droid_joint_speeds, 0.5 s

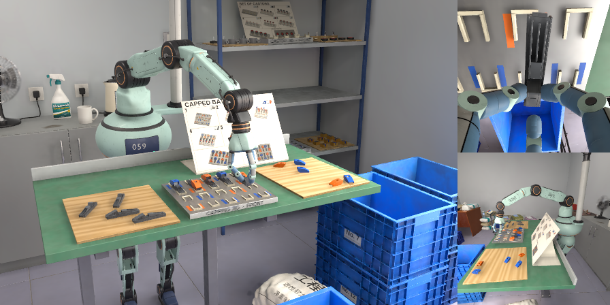R joints -16 64 49 -3 52 -43, 689 197 86, 16 3 -99, 50 86 11, 27, tips 0 -16 146, 13 8 146, -29 17 147. Torso joints 311. Base. Camera 1967 -436 603, -87 39 -29, 41 91 -1

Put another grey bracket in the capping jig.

[-0.11, 0.28, -0.46, 0.00, 0.17, -0.03, 0.91, 0.000, 0.000, 0.000, 0.000, 0.000, 0.000, 0.000, 0.000, 0.000, 0.000, 0.000, 0.000, 0.000]
